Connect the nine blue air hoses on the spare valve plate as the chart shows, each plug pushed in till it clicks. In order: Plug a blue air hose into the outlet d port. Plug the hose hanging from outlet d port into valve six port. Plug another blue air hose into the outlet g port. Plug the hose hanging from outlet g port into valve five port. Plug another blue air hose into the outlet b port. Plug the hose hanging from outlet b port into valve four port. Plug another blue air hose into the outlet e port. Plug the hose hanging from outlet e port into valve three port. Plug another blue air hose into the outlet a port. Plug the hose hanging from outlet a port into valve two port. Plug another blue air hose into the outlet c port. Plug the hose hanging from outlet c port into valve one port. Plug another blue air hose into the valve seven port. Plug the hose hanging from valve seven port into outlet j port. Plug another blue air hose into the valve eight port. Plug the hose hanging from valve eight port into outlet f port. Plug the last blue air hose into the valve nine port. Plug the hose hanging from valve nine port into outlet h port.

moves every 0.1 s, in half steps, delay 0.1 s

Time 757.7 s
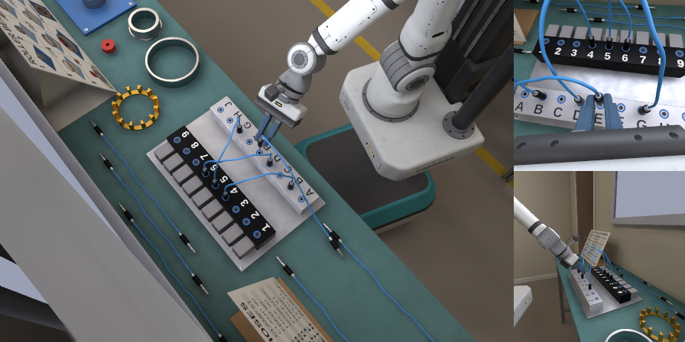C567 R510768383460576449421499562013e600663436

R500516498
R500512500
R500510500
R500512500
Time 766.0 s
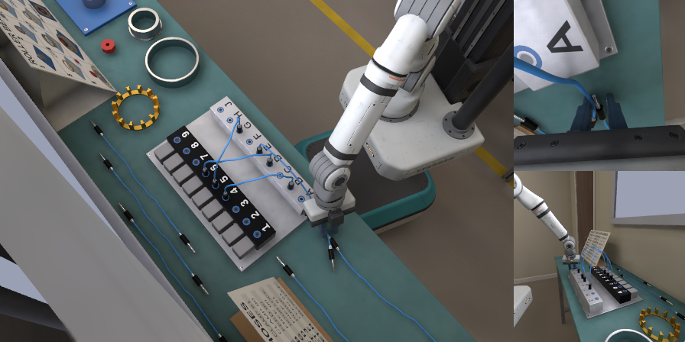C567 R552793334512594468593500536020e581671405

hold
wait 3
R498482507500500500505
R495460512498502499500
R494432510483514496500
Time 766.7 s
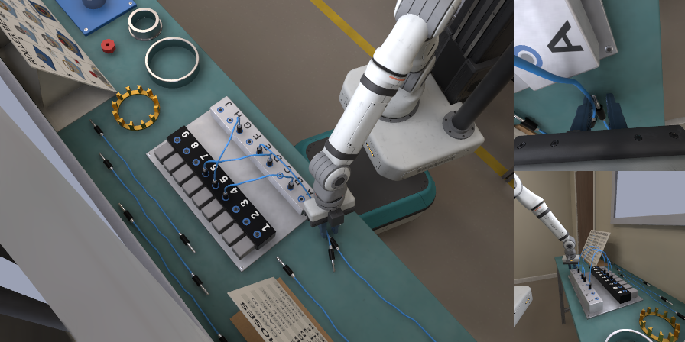C567 R552793334512594469593500537021e582670406

R499422502466524494500
R505444486459528492500
R509480471460526489500
R506512468467522490500
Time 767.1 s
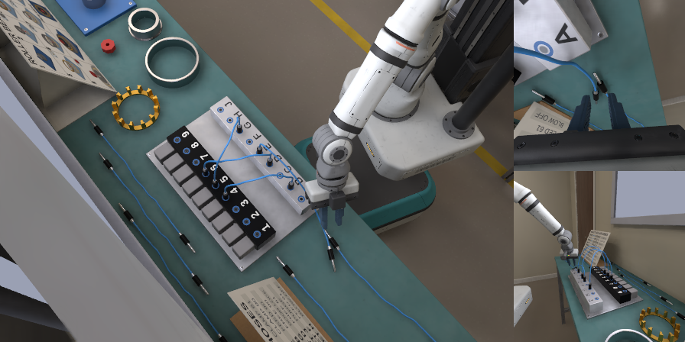C567 R552779335510586449597502523025e588666418

R503526479475516492500
R500524492486508495500
hold
R500502498498502500500
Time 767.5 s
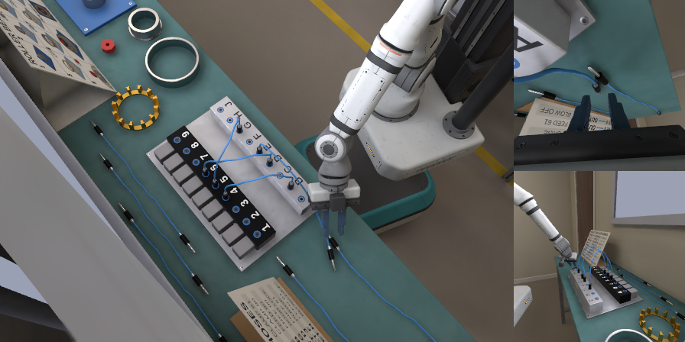C567 R553783330508575434599500512025e585667415

hold
hold
R500508490500496500500
R500516482500492500500
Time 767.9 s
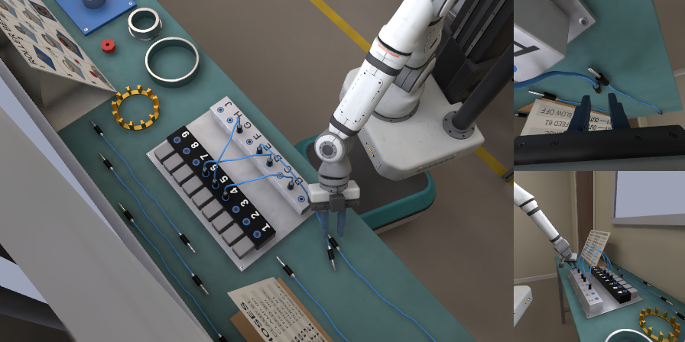C567 R553783329507574434599500511025e585668414

R499526471500486500500
R498530468500484500500
R500532467
R503530472500496498500
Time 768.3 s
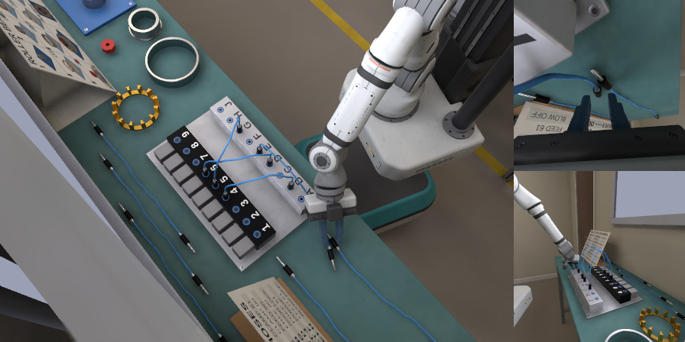C567 R553788325513575434598500519025e580670408

R506524482
R501520489
R500516494500500502475
hold
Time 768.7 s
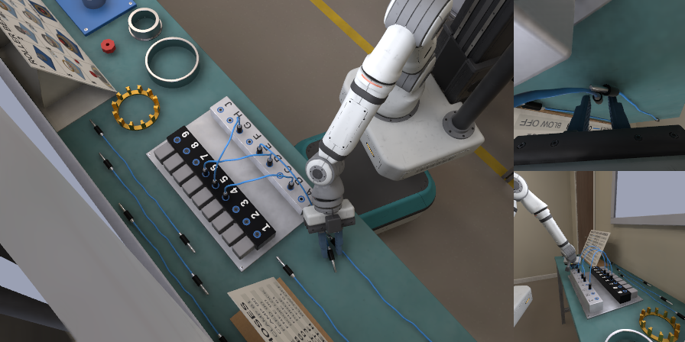C567 R553792320515574434598499521025e577673402

hold
hold
hold
hold
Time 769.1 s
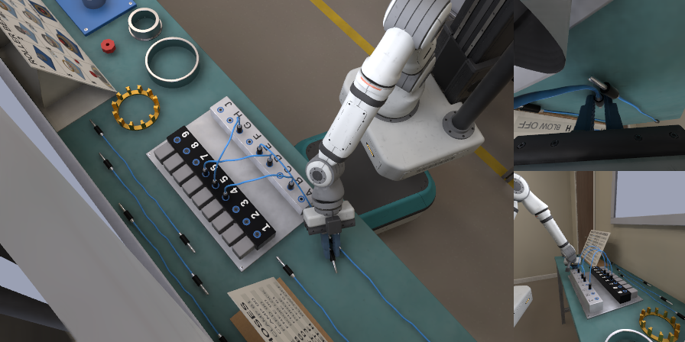C567 R554793320515574434598499521013e577674401

hold
hold
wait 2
R496486507
R495464514
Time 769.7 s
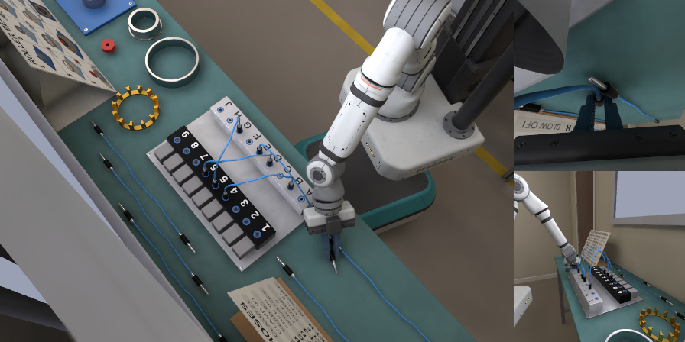C567 R554793320514574434598500521013e577674401

R490428517
R485402516
R479384514
R473378515502500501500
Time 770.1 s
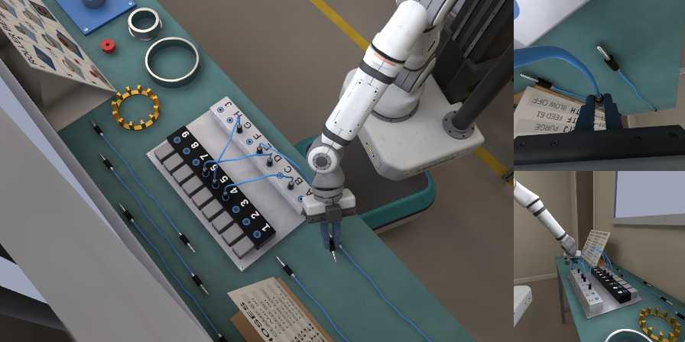C567 R551778323514574434598500521013e582669411

R457390519515496511500
R440414523528492520500
R425448529543488532500
R418474533554484542500
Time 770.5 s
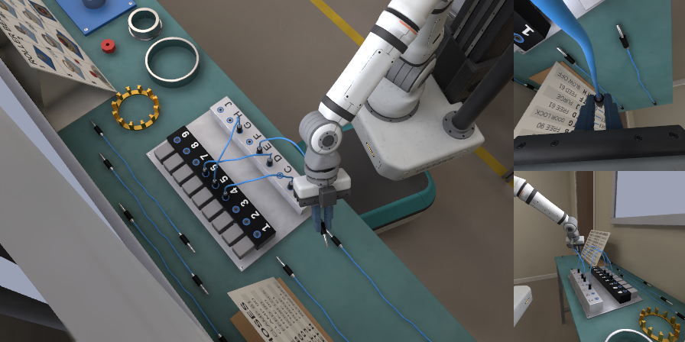C567 R541757327509583445597506525013e590665422

R410492535563478546500
R404502536567472547500
R400512537569468547500
R402516537571466544500
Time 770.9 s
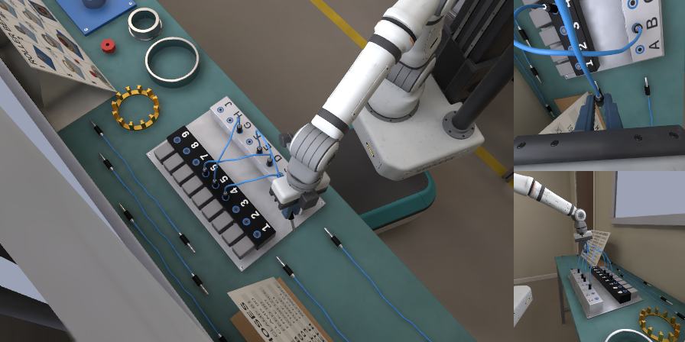C567 R523755334486598484586520547013e586667415

R406522536573468544500
R410528535574472541500
R419534531569478538500
R430538526562482532500
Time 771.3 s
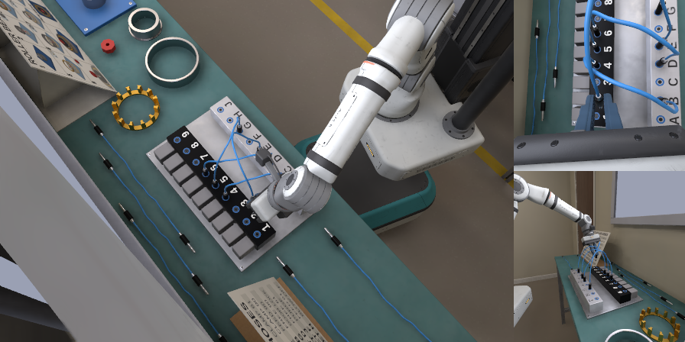C567 R503759342457587526568512572013e578674401

R455544517545488522500
R479544507525494510500
R495532503509498504500
R500516500
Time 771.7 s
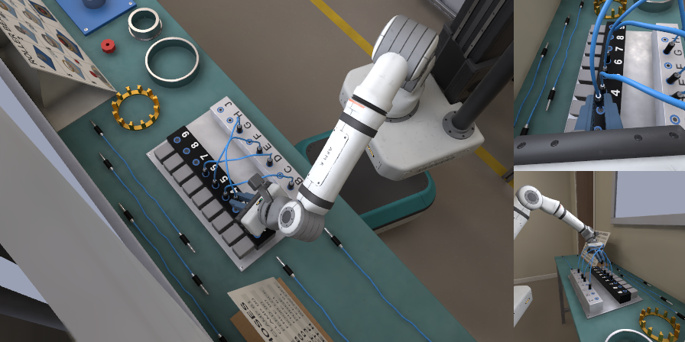C567 R495767345445571544562500578013e572681389

hold
hold
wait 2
R502506500502500501500
R501514498
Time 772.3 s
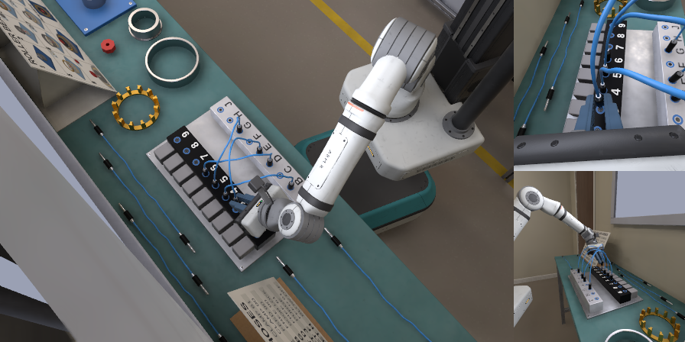C567 R495768345444571544562500579013e572682388

R501516498
R500512498
R500510500
R500514500
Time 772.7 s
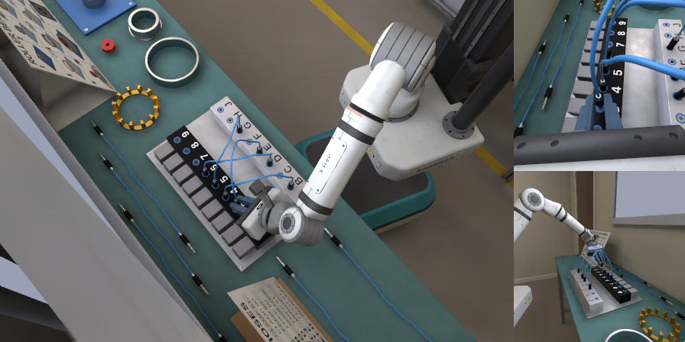C567 R495771345444570544562500579013e571683387

R500516500
R500516500
hold
hold
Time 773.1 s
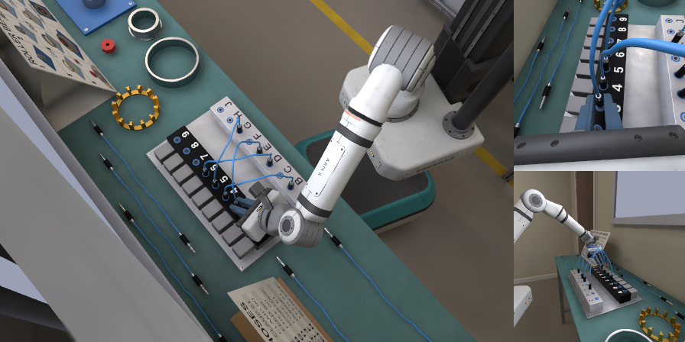C567 R495774344444570545562500579013e571684386

R502502501
hold
hold
R500510502501500498500
